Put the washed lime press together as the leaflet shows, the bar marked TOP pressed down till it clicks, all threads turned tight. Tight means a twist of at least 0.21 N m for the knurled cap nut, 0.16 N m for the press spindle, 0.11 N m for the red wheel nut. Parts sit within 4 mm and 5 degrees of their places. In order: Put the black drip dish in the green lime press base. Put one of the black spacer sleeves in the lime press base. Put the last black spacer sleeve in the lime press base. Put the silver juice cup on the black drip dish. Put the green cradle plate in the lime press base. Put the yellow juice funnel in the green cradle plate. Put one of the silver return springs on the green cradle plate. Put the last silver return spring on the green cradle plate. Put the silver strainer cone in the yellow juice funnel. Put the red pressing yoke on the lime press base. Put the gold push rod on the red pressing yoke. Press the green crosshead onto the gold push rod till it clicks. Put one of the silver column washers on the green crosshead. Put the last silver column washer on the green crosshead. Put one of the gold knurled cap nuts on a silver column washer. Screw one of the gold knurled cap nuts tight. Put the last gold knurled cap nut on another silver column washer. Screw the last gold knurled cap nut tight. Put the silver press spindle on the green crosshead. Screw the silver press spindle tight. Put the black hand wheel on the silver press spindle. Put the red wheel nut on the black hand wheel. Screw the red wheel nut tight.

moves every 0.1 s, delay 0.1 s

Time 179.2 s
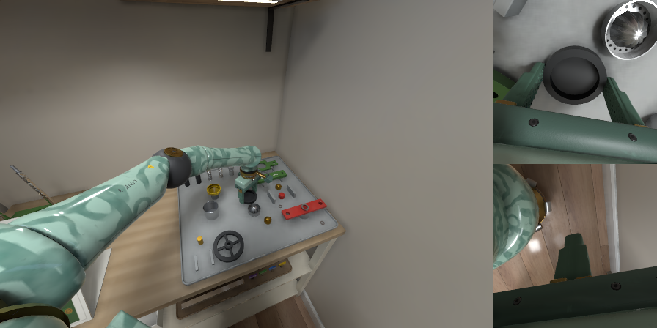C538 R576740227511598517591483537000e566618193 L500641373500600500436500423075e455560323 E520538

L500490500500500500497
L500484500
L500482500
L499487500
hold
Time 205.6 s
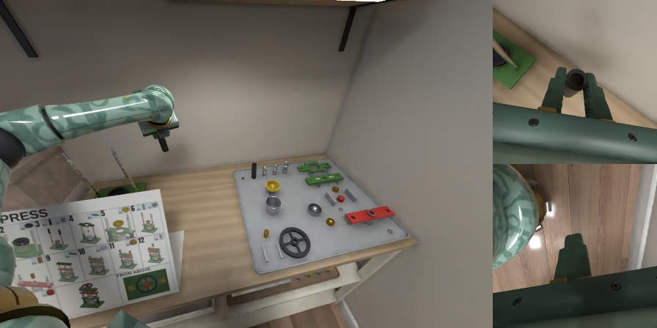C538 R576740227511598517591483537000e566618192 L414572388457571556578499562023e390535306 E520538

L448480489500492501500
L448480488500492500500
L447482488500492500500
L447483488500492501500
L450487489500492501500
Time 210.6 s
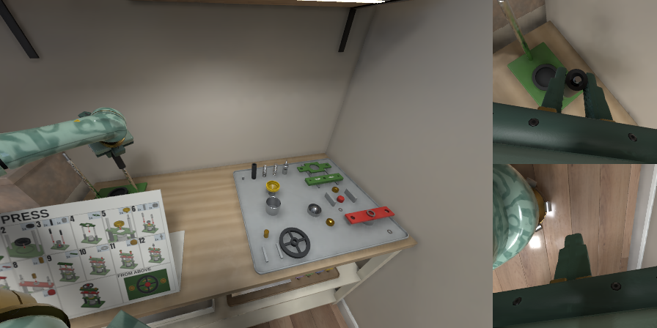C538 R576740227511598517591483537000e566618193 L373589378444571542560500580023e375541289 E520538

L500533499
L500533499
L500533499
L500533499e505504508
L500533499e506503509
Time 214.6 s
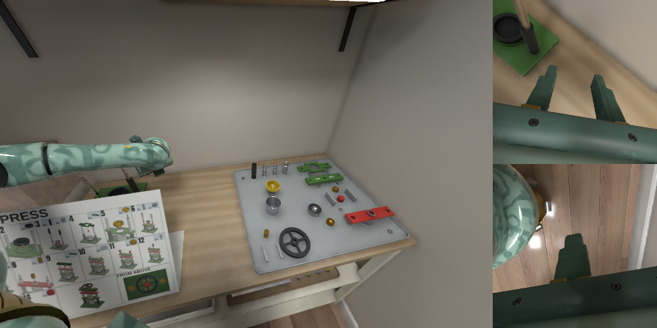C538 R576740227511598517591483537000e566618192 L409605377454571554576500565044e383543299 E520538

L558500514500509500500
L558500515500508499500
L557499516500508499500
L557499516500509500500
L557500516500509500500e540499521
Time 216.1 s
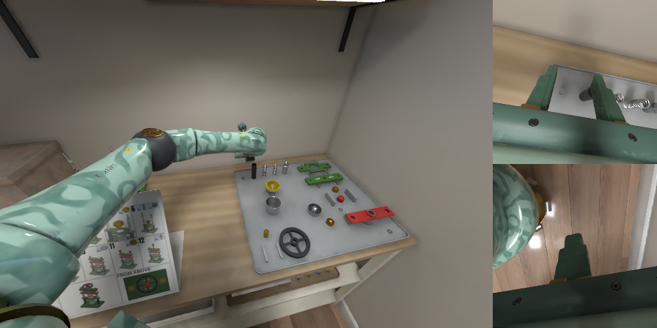C538 R576740227511598517591483537000e566618193 L498606405486571569598501519044e447549325 E520538

L523516508501513499500
L508514504501508499500
L501507501
hold
hold
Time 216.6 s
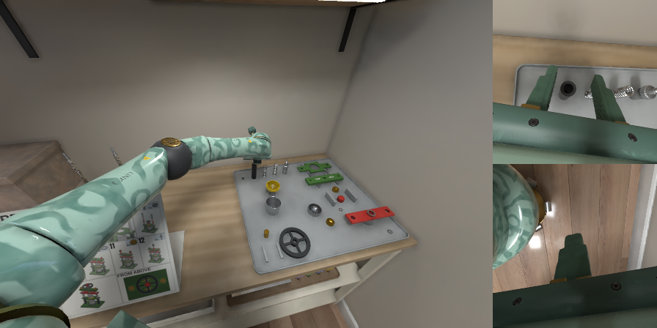C538 R576740227511598517591483537000e566618193 L507612408497571571600500504044e456554324 E520538

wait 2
L499500500
hold
L499500500
hold
L499499500
hold
L499502499
L499513498e503504500
L499524498500499500500
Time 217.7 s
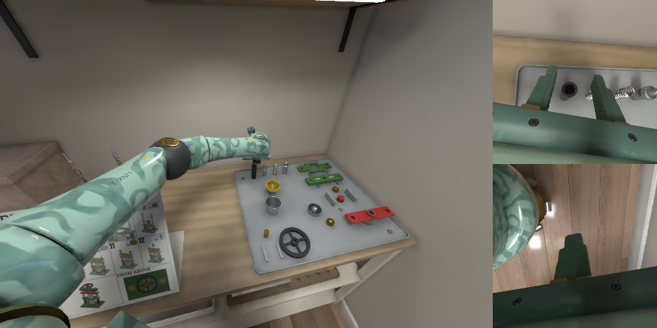C538 R576740227511598517591483537000e566618193 L507612408497571571600499504044e455554324 E520538

L499528499
L500526499
L500519499
L500511499
L500505499
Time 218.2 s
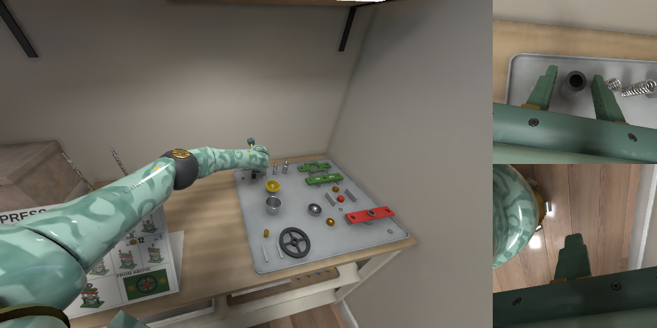C538 R576740227511598517591483537000e566618192 L506624408497571571600500505044e460561321 E520538

hold
hold
L500499500500500500497
hold
L500500500500500500497
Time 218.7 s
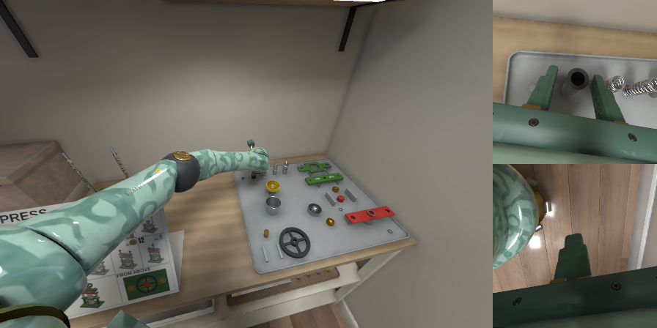C538 R576740227511598517591483537000e566618192 L506626408497571571600500505041e460561321 E520538

hold
L500500499500500500497
hold
L499499500500500500497
hold
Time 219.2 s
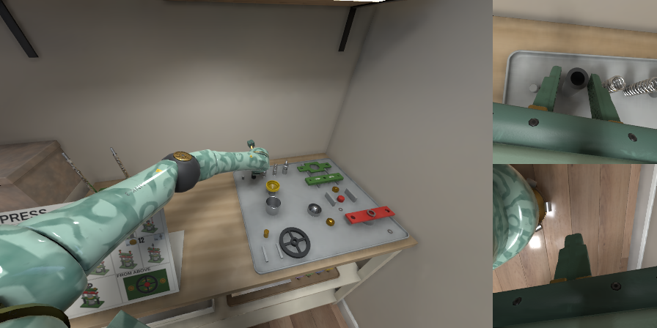C538 R576740227511598517591483537000e566618192 L506626408497571571600500505035e460562321 E520538

L500499500500500500497
hold
L500499499500500500497
hold
L499500500500500500497
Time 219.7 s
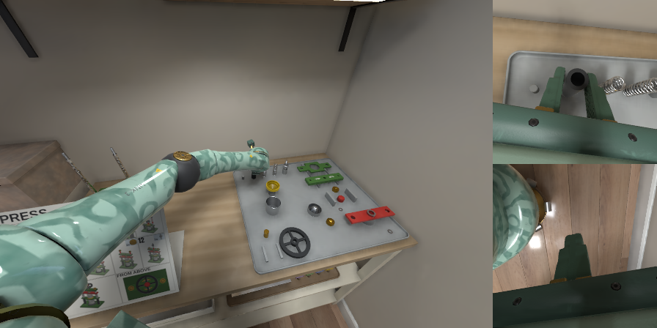C538 R576740227511598517591483537000e566618192 L506626408497571571600500505026e460561321 E520538

L500500500
L500500500500500500497
hold
L500498500
L500493500
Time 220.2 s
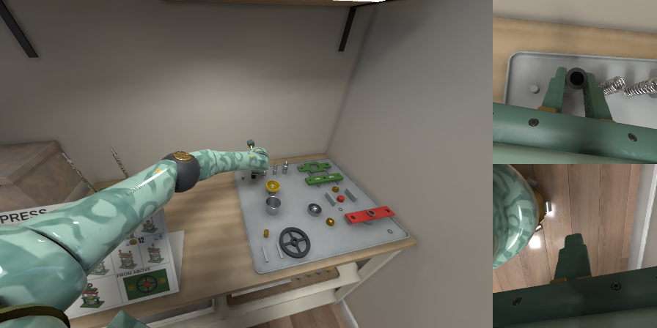C538 R576740227511598517591483537000e566618192 L506626408497571571600500505023e460561321 E520538

L500487500
L500480500
L499478499
L499485500
L500494500
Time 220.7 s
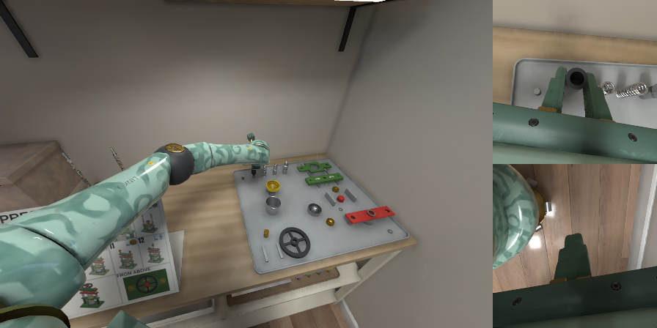C538 R576740227511598517591483537000e566618192 L506618408497571571600500505023e457557323 E520538

hold
hold
L490492494500494500500
L479483488500487500500
L466476483500484501500e472480506
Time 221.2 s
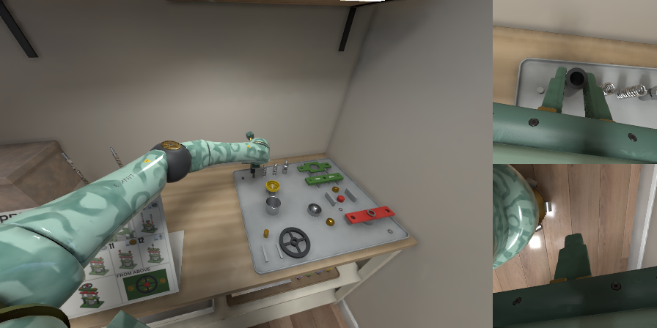C538 R576740227511598517591483537000e566618192 L504615406493571570599500510023e455556323 E520538

L457474479500484501500e464478506
L451474478500484500500e458478504
L450476478500485500500
L449476478499487501500
L449477479499488501500
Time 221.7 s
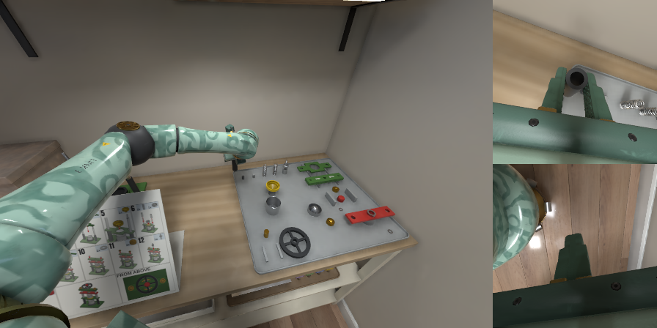C538 R576739227511598517591483537000e566618192 L481602395475570567593499536023e436546325 E520538

L447478480499488501500
L447479481500488501500
L447479482500489500500
L447479483499490500500
L446480484499490501500
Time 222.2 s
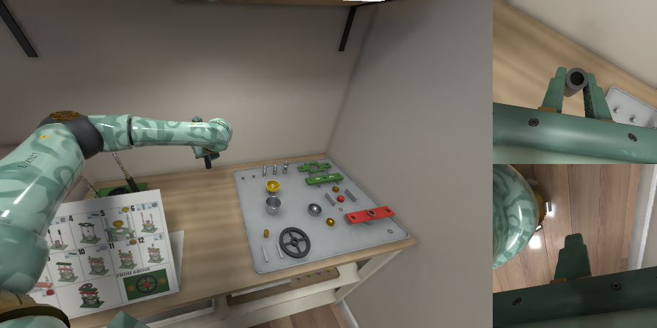C538 R576740227511598517591483537000e566618192 L455591385463571560585499553023e414539321 E520538

L446481484500489501500
L446481485500490501500
L446481485499490500500
L445482486499490500500e468495475
L445482487500491501500e469496474
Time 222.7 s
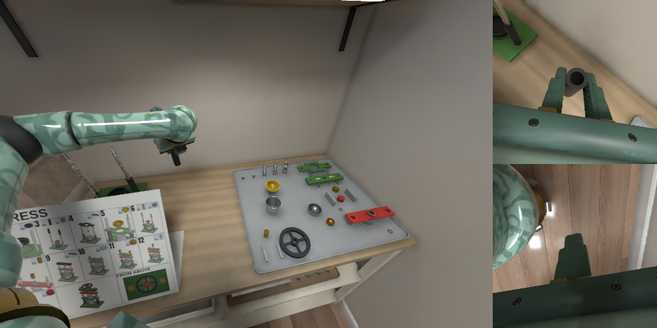C538 R576740227511598517591483537000e566618192 L427581377453571553574499567023e395535310 E520538

L445482488500491501500
L445483489500491500500
L445483490500491500500
L444483490500491501500
L445484491500491501500
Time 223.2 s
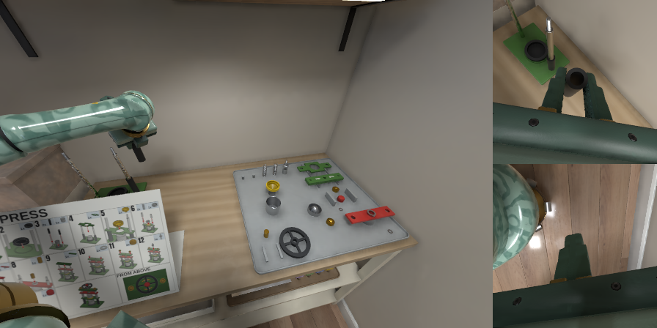C538 R576739227511598517591483537000e566618192 L399573371445571545563499578023e380536295 E520538

L445485492500491501500
L445485493500492501500
L444485494500492500500
L444486495500491500500
L444487495500491501500
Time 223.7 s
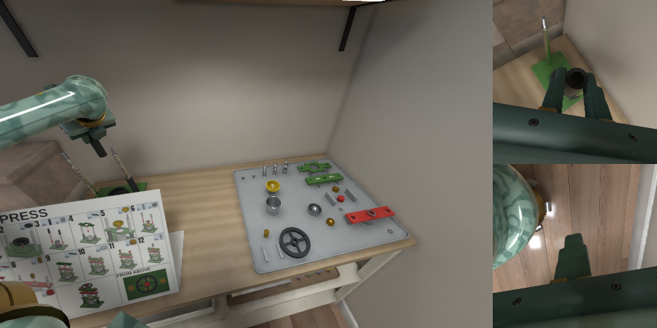C538 R576739227511598517591483537000e566618192 L369565367439571536550500586023e373539284 E520538

L445489496500492501500
L445489497501492501500
L447491498501491501500
L453494499501491501500
L463499500500492501500
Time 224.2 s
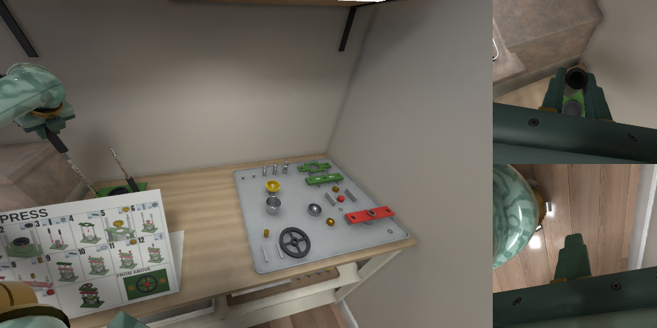C538 R576739227511598517591483537000e566618192 L341560365434571525536500593023e371539281 E520538

L473503501500494501500
L486502501501496501500
hold
hold
hold
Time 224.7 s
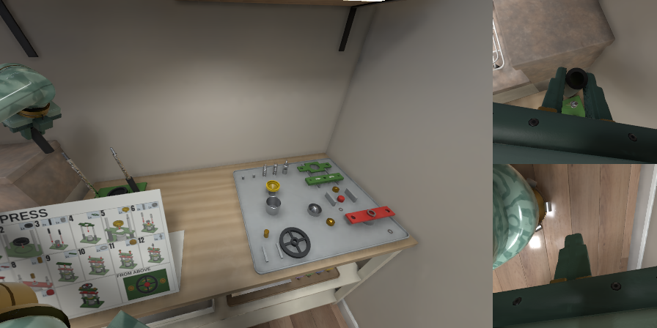C538 R576739227511598517591483537000e566618192 L331561365432570520528500596023e373539284 E520538

hold
L500500500
L500500500
L501500500
L501500500
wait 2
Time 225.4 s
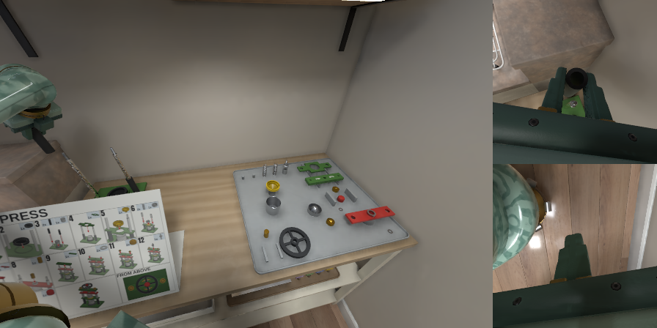C538 R576739227511598517591483537000e566618192 L331561365432570520529500596023e373539284 E520538

L505501503500500499500
L510503505
L513505507
L513507506
L508511504499500499500
L503514501
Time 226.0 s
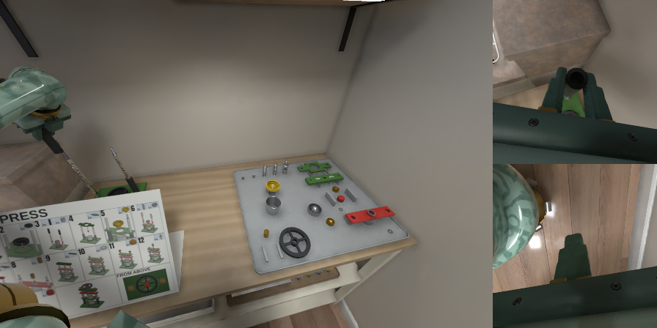C538 R576739227511598517591483537000e566618192 L336563368432571520529500596023e374538286 E520538

L501515500
L500513499
L500507499
hold
hold
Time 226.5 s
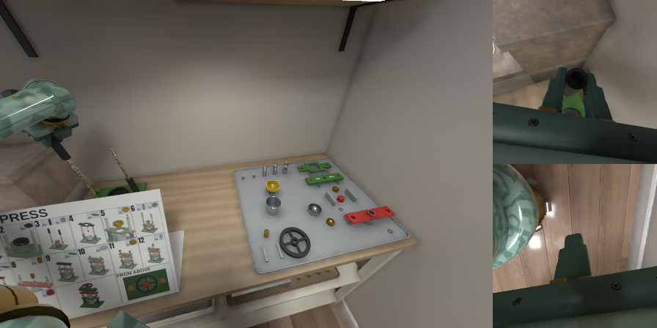C538 R576739227511598517591483537000e566618192 L337570368433571520528500596023e374539285 E520538

hold
L500500500
L500501500
L500502500
L501502500
L501502500
L500502500
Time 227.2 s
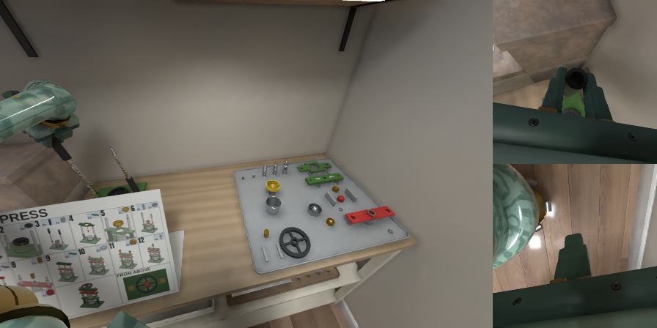C538 R576739227511598517591483537000e566618192 L337571368433572520528500596023e374539286 E520538

hold
L500502499
L500503499
L500504499
hold
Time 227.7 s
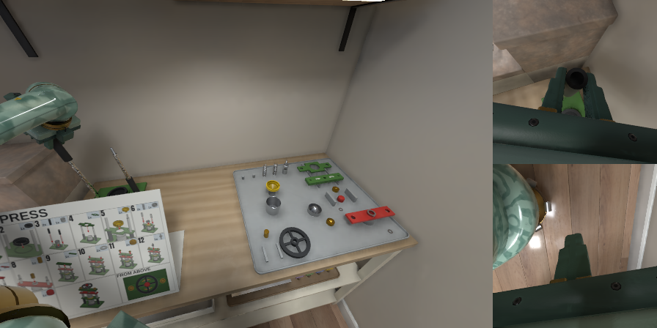C538 R576739227511598517591483537000e566618192 L337572368433571520528500596023e374540285 E520538

hold
hold
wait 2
L500498499
hold
hold
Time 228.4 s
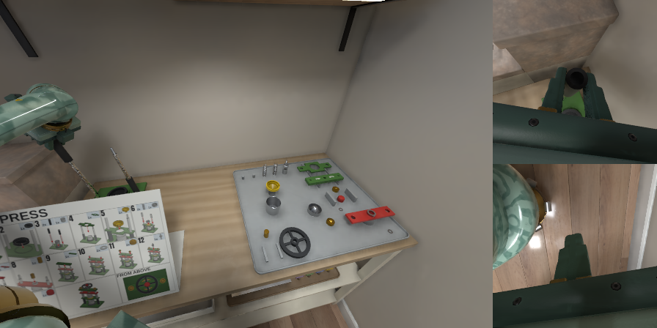C538 R576739227511598517591483537000e566618192 L337573368433571520529500596023e374540285 E520538

hold
L500509500
L500519499
L500527499
L500530499
L501533499
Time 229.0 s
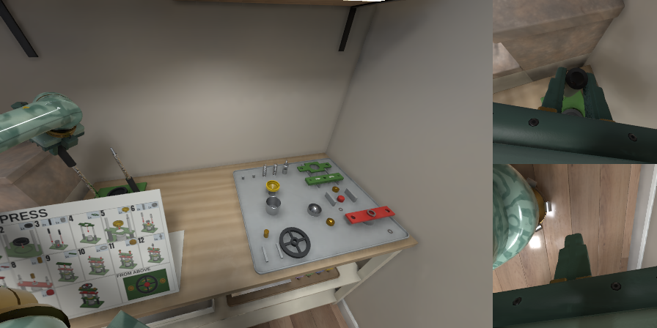C538 R576739227511598517591483537000e566618192 L337579368433571520529500596023e373541285 E520538

L501533499
L500533499
L500533499
L501533499
L501534499
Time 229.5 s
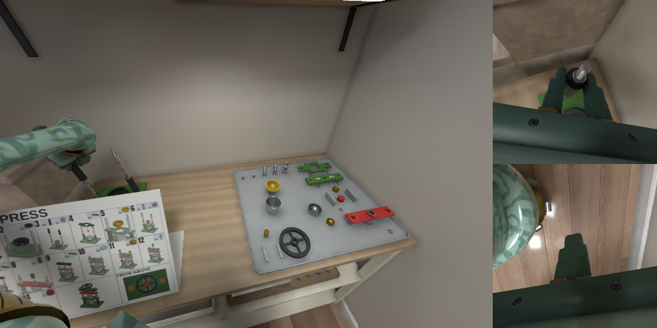C538 R576739227511598517591483537000e566618192 L337597368433571520529500596023e374543286 E520538

L500533499
L500533499
L501530499
L500527498
L501522498
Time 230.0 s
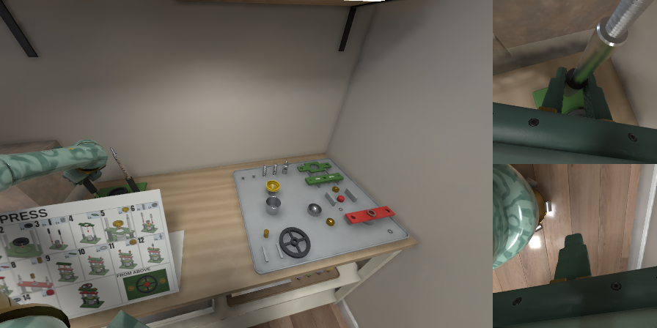C538 R576739227511598517591483537000e566618192 L337614368433571520529500596023e377547291 E520538

L500517498
L501512499e505501506
L500508498
hold
hold
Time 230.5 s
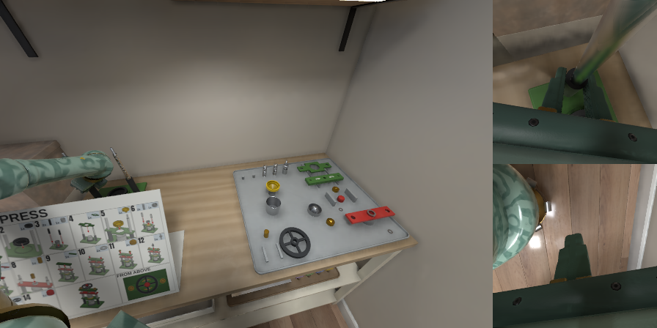C538 R576740227511598517591483537000e566618192 L337623368433571521529500596023e379549294 E520538

L500499500500500500500
hold
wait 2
L500500499500500500513
hold
hold
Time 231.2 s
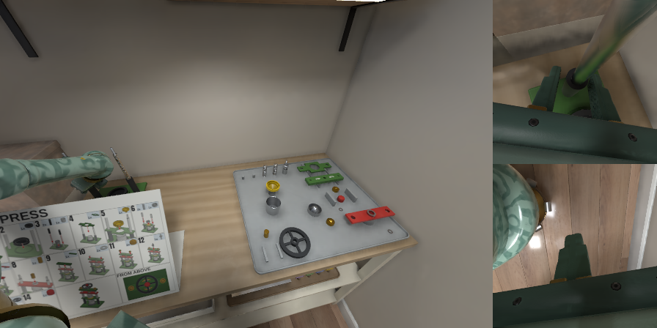C538 R576740227511598517591483537000e566618192 L337623368432571521529500596036e379549294 E520538

L500499500
hold
L503494499
L506488497500499499500
L509477496
L512468495499500500536
L517468494498505497500
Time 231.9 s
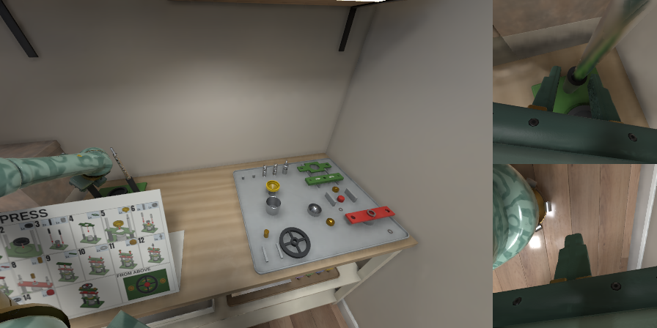C538 R576740227511598517591483537000e566618192 L339618367433571520528499596036e377547291 E520538

L520474491497511493500
L527482488496515490500
L537487485495516490500
L548492485495515490500
L554495486494514491500
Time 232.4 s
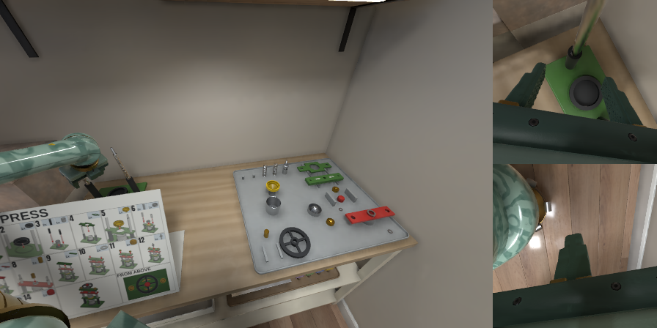C538 R576740227511598517591483537000e566618192 L352606362446580528546500589072e370543278 E520538

L557497488494512492500
L558498490494511493500
L558499491495510494500
L558499492495510494500
L558499493495509494500
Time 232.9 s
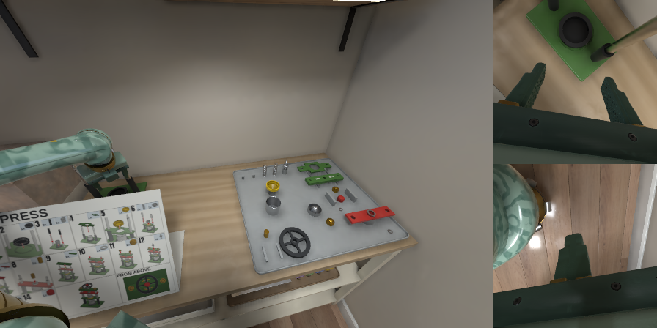C538 R576740227511598517591483537000e566618192 L381604357464588530564500577072e369543276 E520538

L558500494495508495500
L558500495495508495500
L559501496495508496500e515497529
L558501496495508496500
L557500497495507496500
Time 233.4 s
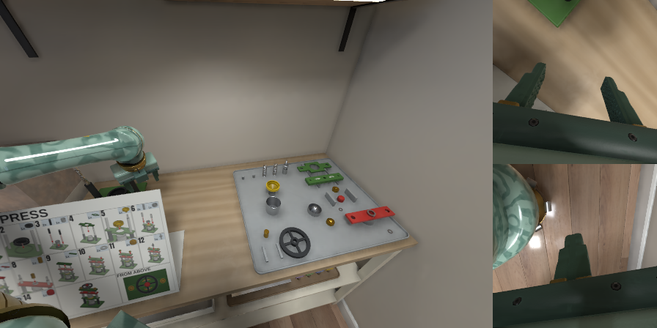C538 R576740227511598517591483537000e566618193 L411604354476593527575500566072e375543287 E520538

L557501497495507496500
L557500498496507497500
L557501498496507497500e532496533
L557502499496507497500
L556501500496507497500
